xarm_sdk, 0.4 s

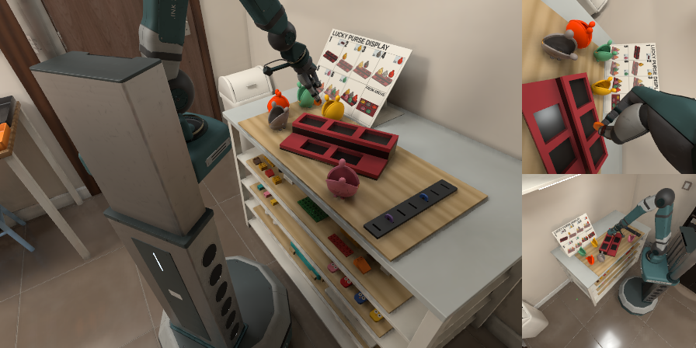R 432 -243 1010, -8 -47 -88, 98 10 -15, 0, tips 15 38 124, 16 53 126, 6 45 63. Base. Camera -429 -508 1440, 67 39 -63, 44 -89 -9
arm.set_servo_cartesian([431.9, -242.5, 1010.3, -170.2, 27.3, 100.5])
arm.set_gripper_position(0)
arm.move_thumb(14.6, 37.9, 123.9)
arm.move_index(16.4, 52.5, 125.6)
arm.move_middle(6.5, 44.7, 63.3)
base.move(0.0, 0.0, 0.0)

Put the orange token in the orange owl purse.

arm.set_servo_cartesian([508.6, -137.3, 1003.4, -170.2, 26.5, 116.1])
arm.move_thumb(16.2, 49.7, 120.0)
arm.move_index(18.6, 38.7, 120.0)
arm.move_middle(6.5, 44.6, 63.1)
